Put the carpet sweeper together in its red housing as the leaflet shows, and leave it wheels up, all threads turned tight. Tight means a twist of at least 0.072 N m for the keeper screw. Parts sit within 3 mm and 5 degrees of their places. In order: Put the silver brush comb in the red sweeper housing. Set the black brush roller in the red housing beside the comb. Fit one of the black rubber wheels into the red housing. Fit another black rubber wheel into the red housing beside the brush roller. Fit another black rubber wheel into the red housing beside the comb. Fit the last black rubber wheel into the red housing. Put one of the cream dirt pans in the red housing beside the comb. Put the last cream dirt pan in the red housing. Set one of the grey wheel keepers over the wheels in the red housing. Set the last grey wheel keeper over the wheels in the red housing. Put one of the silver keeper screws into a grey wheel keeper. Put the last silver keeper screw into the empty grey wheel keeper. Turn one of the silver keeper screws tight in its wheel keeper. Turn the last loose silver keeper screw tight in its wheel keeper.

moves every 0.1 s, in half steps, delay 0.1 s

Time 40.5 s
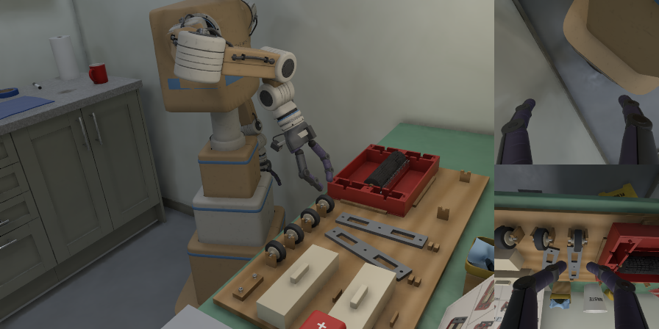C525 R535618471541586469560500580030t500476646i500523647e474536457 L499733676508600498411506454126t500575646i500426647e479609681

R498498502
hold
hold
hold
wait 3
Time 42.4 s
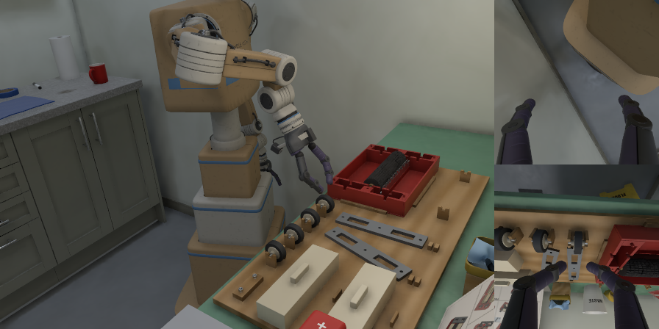C525 R535619472541586469560500580030t500476646i500523647e474536457 L499733676508600498411506454126t500575646i500426647e479609681

R498528504
R498528504
R498526502
R498518502
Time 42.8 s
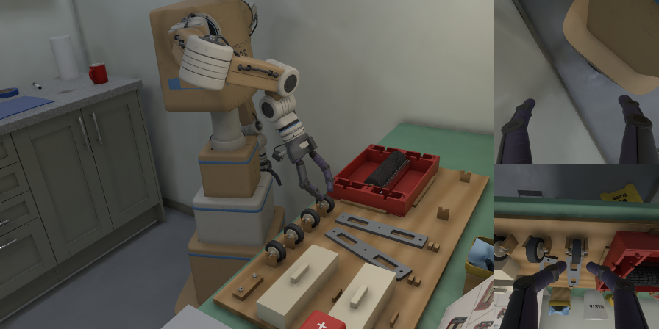C525 R535626472541586469561500580030t500476646i500523647e476539457 L499733676508600498411506454126t500575646i500426647e479609681

R498508502
hold
hold
Rt500505500i500494500
hold
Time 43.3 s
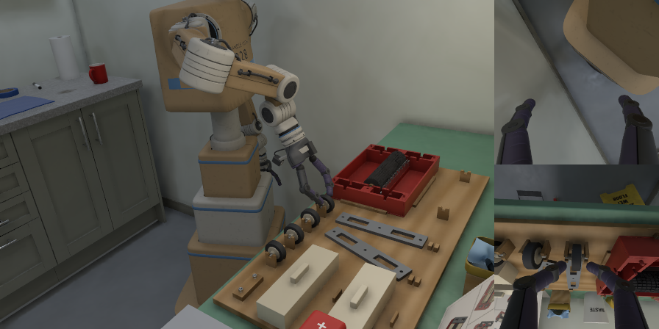C525 R535627472541586469561500580030t500476646i500523647e476539457 L499733676508600498411506454126t500575646i500426647e479609681

Rt500505500i500494500
Rt500505500i500494500
Rt500505500i500494500
Rt500505500i500494500
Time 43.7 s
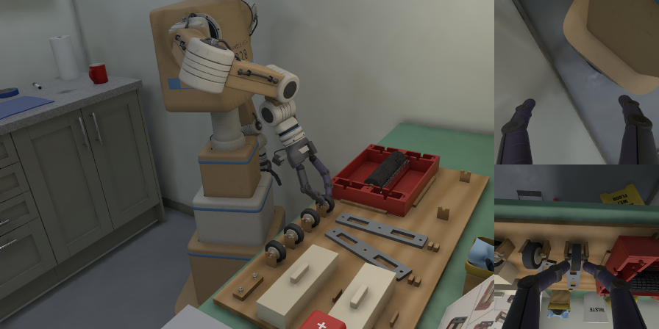C525 R535627472541586469561500580014t500484646i500515647e476539457 L499733676508600498411506454126t500575646i500426647e479609681

Rt500505500
Rt500505498i500492496
Rt500513494i500479490
Rt500518490i500471483
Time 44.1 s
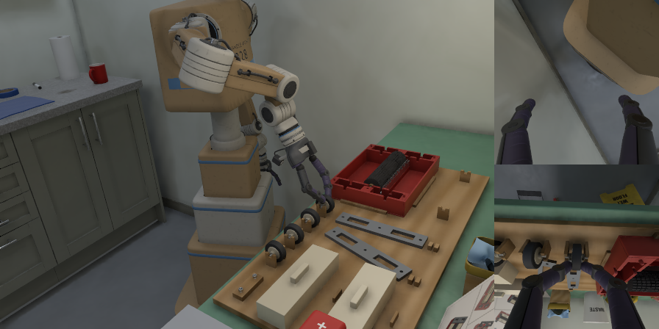C525 R535627472541586469561500580009t500486646i500512647e476539457 L499733676508600498411506454126t500575646i500426647e479609681

Rt500517491i500474486
Rt500517492i500473486
Rt500519491i500471484
Rt500520490i500469483
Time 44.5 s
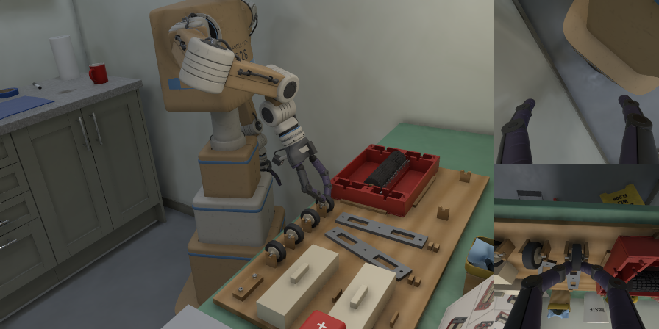C525 R535627472541586469561500580008t500487645i500512646e476539457 L499733676508600498411506454126t500575646i500426647e479609681

hold
R498494502
R498478502i500470483
R500458502
R506442506
R518434514
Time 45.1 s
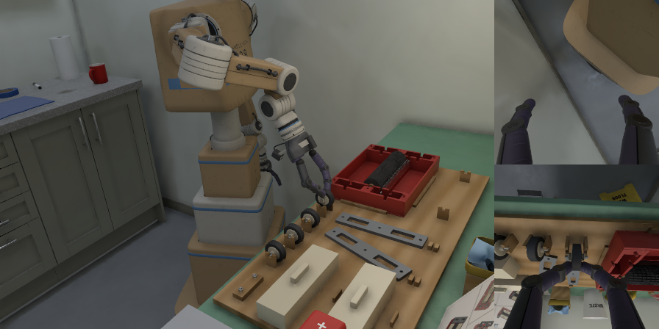C525 R536619473541586469560500580008t500487645i500512646e476537457 L499733676508600498411506454126t500575646i500426647e479609681

R544448530498500498500
R570468548e602464539
R590486560496502498500e622468557
R598492566496502496500e626466575
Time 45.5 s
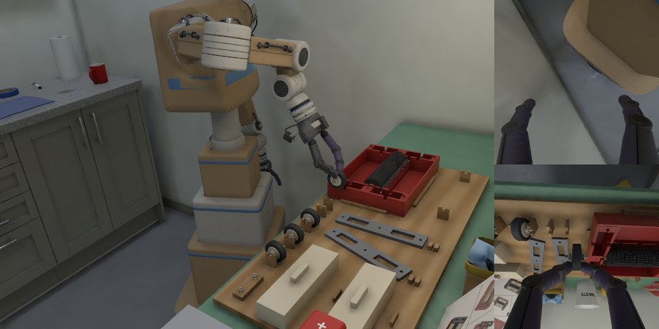C525 R548613481542585468561500580008t500487645i500512646e493530464 L499733676508600498411506454126t500575646i500426647e479609681

R600496571496500496500e612476581
R602494569496498494500e596486582
R600496569
R600496569498500494500
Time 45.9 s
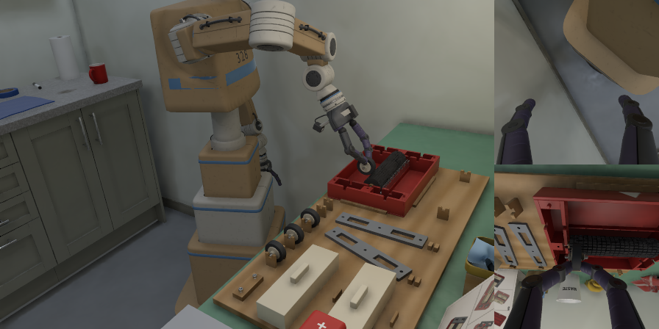C525 R572613496544583466561500579008t500487645i500512646e514527481 L499733676508600498411506454126t500575646i500426647e479609681

R602498571498500494500
R602498569496500494500
R602496567
R598496564496498494500
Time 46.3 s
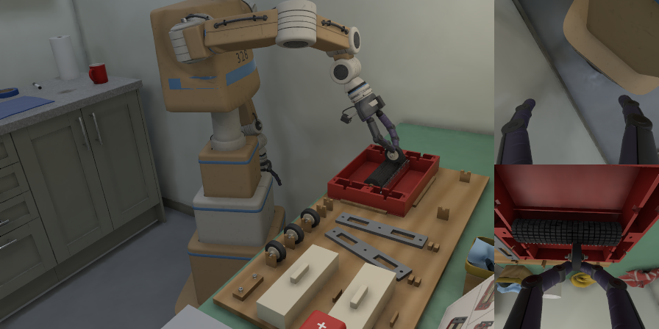C525 R593613510546581464561500579008t500487645i500512646e526531500 L499733676508600498411506454126t500575646i500426647e479609681

R590496560
R578500550
R552508534498500496500
R528516516
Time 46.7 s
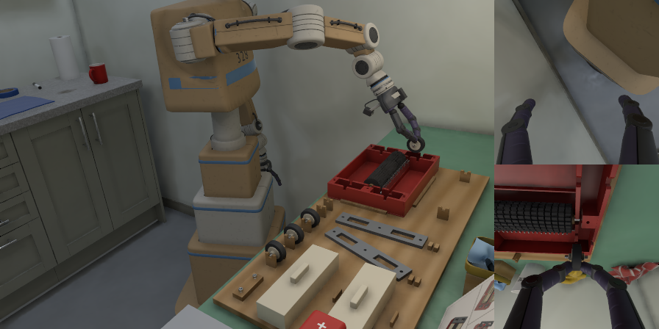C525 R607614519548580463561500579008t500487645i500512646e532536519 L499733676508600498411506454126t500575646i500426647e478609681

R510514504
hold
hold
hold
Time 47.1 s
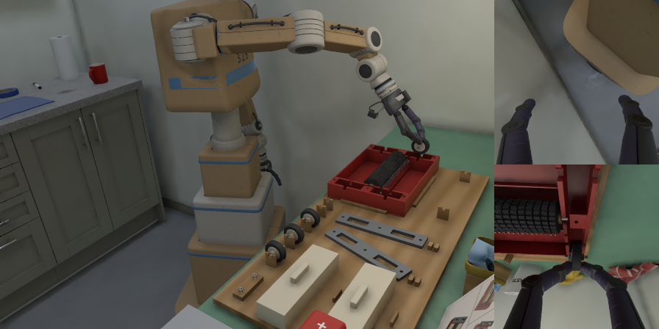C525 R609616520549579462561500579008t500487645i500512646e532538522 L499733676508600498411506454126t500575646i500426647e478609681

hold
hold
R496498494
R494498494
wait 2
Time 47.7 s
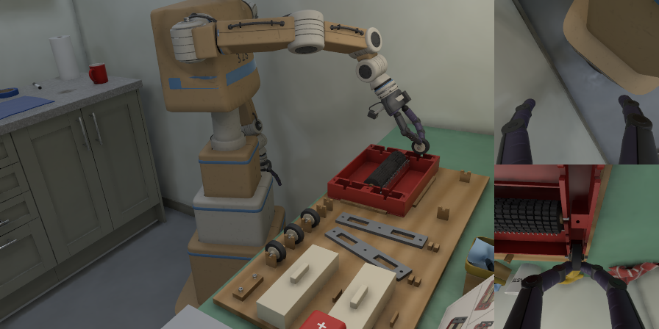C525 R608616520549579462561500579008t500487645i500512646e532538521 L499733676508600498411506454126t500575646i500426647e479609681

hold
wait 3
R498502498
R498508498
R498506498
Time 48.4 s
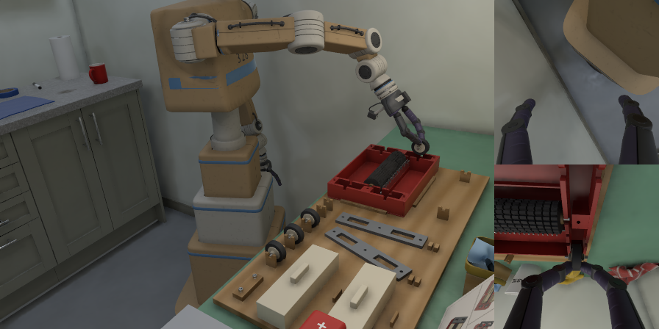C525 R608617519549579462561500579008t500487645i500512646e532539521 L499733676508600498411506454126t500575646i500426647e479609681

hold
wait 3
R498506498
R498516498
R496524500
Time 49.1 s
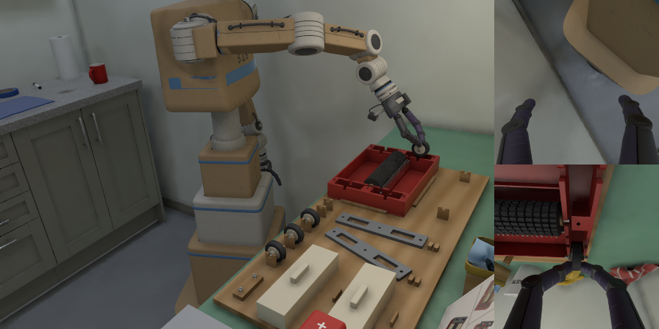C525 R609619519549579462561500579008t500487645i500512646e532541522 L499733676508600498411506454126t500575646i500426647e478609681

R496524500
R496522500
R498518498
R496510498
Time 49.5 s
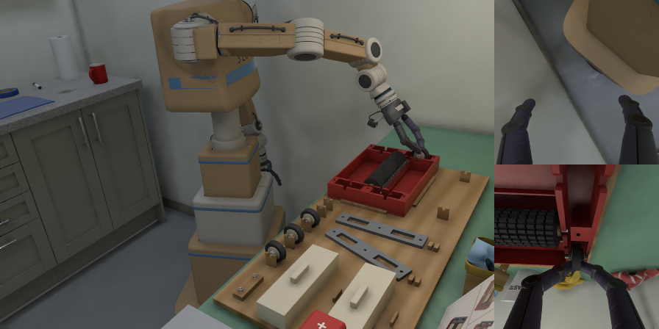C525 R608624519549579462561500579008t500487645i500512646e532544523 L499733676508600498411506454126t500575646i500426647e478609681

hold
hold
hold
Rt500510496i500484493
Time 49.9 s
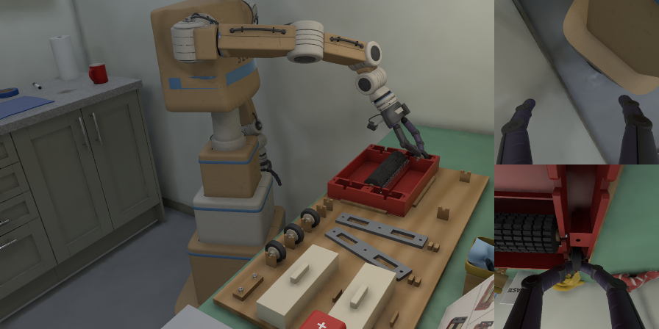C525 R608625519549579462561500579008t500487645i500512646e532545523 L499733676508600498411506454126t500575646i500426647e478609681

Rt500499500i500499500
R498498498t500498500i500502500
Rt500496500i500504500
Rt500494500i500507500
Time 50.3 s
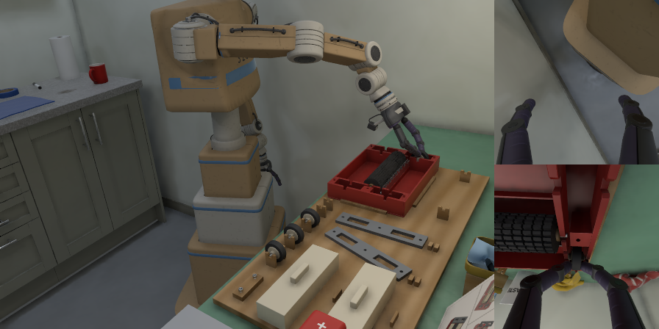C525 R609625519549579462561500579013t500484646i500514647e532545523 L499733676508600498411506454126t500575646i500426647e479609681

Rt500494500i500508500
Rt500497500i500505500
Ri500502500
hold
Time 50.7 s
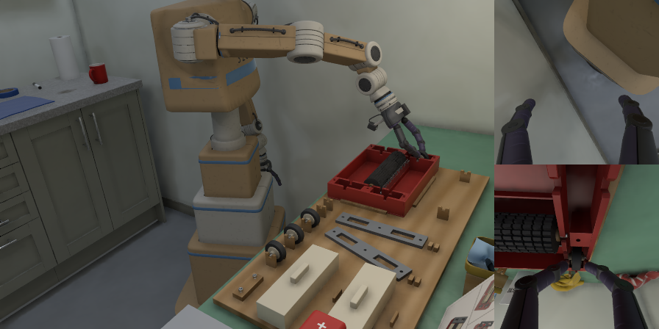C525 R609625519549579462561500579025t500479646i500521647e532545523 L499733676508600498411506454126t500575646i500426647e479609681

hold
R496478498
R494458496t500497501i500502500
R480446486
R460448474502500500500i500502500
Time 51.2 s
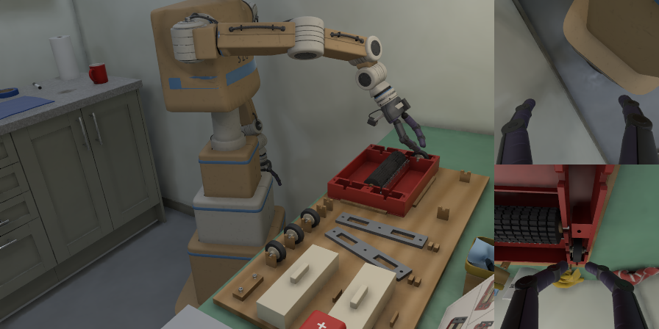C525 R607619519549579462561500579028t500477646i500522647e532540519 L499733676508600498411506454126t500575646i500426647e478609681

R434466454502500502500t500499500e480456414
R414484436502500504500e467466398
R402496426504500504500e459472392
R396498423504500504500
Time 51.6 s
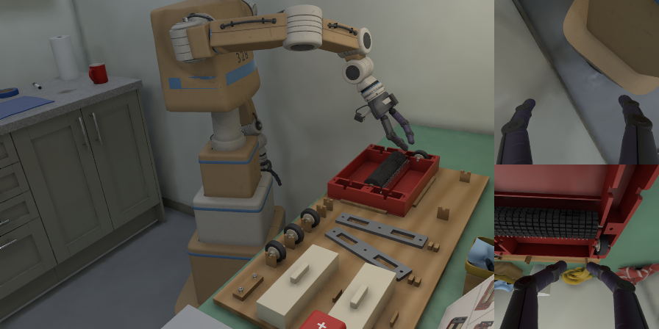C525 R592614507548580464560500580029t500476646i500523647e526532499 L499733676508600498411506454126t500575646i500426647e479609681

R394500423
R394500425502502506500
R394498423502502506500
R398498427504500506500
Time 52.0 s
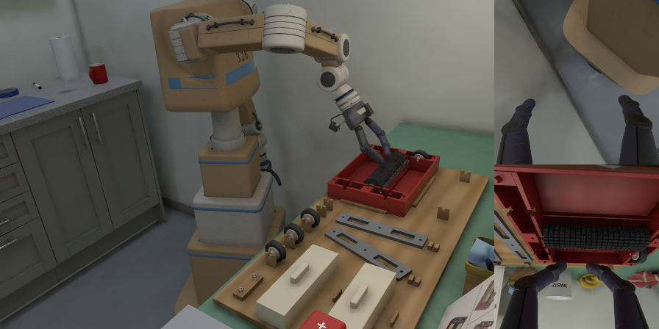C525 R569614490546582466560500580029t500476646i500523647e512530479 L499733676508600498411506454126t500575646i500426647e479609681

R396500425
R396500425502500504500
R398500427502502504500e386502435
R398498427502502506500
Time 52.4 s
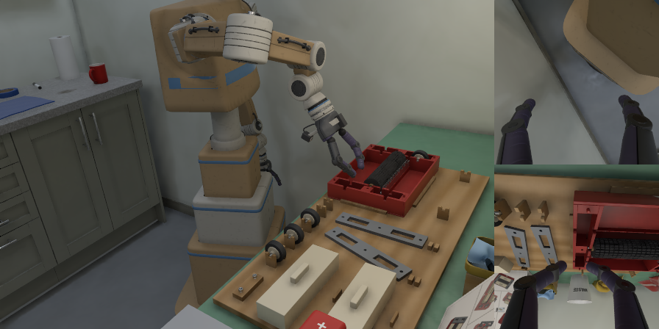C525 R548615475544583467561499580030t500476646i500523647e491530463 L499733676508600498411506454126t500575646i500426647e479609681

R396498427502500506500
R398498427502500504500
R406500434502500504500
R424502448
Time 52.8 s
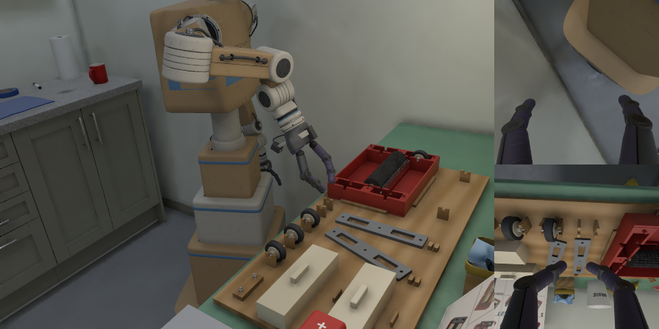C525 R531615462542585469560500580030t500476646i500523647e460537455 L499733676508600498411506454126t500575646i500426647e478609681

R450512466
R474522484500502502500
R492518496
R498506500
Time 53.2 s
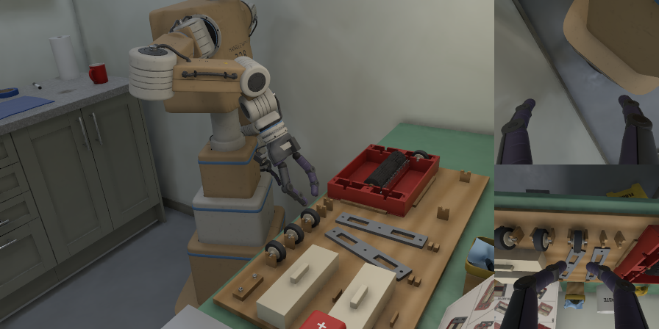C525 R524619457541586469561500579030t500476646i500523647e450540456 L499733676508600498411506454126t500575646i500426647e478609681

hold
hold
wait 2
R500496506
R502496508
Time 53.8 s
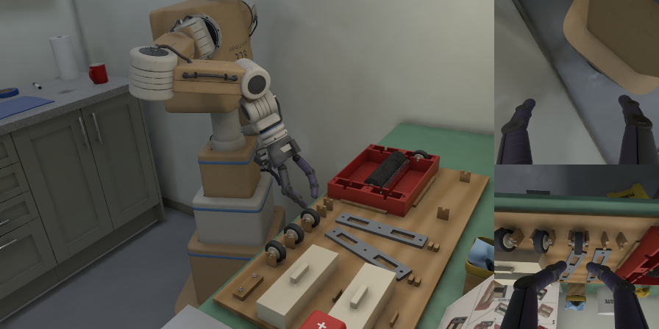C525 R524619457541586469561500579030t500476646i500523647e450540456 L499733676508600498411506454126t500575646i500426647e478609681

hold
hold
R498496502
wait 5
R498510502
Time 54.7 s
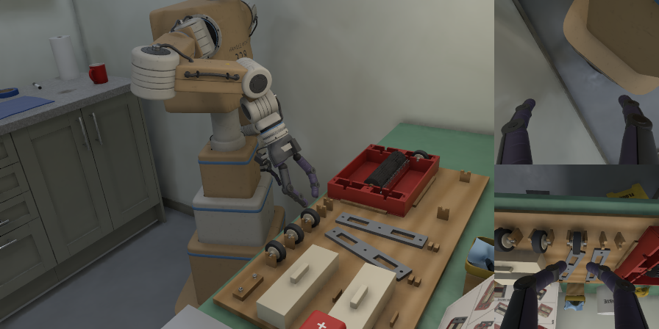C525 R524619458541586469561500579030t500476646i500523647e451540456 L499733676508600498411506454126t500575646i500426647e478609681

R498522502500498498500
R498528502
R498526502
R498524502
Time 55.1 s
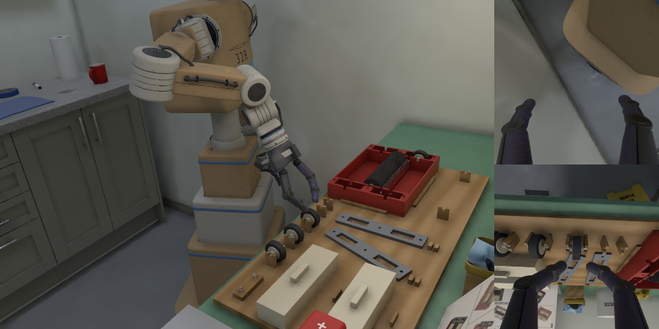C525 R524624458541586469560500580030t500476646i500523647e451541456 L499733676508600498411506454126t500575646i500426647e478609681

R498518502
R498508502
hold
hold
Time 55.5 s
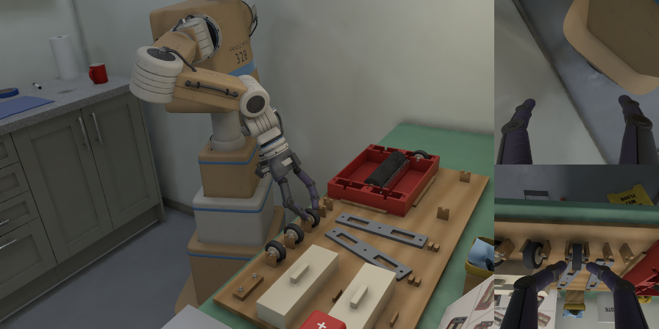C525 R524627458542586469560500580030t500476646i500523647e451541456 L499733676508600498411506454126t500575646i500426647e478609681

Rt500506500i500495500
hold
R500498502i500495500
Rt500506500i500495500
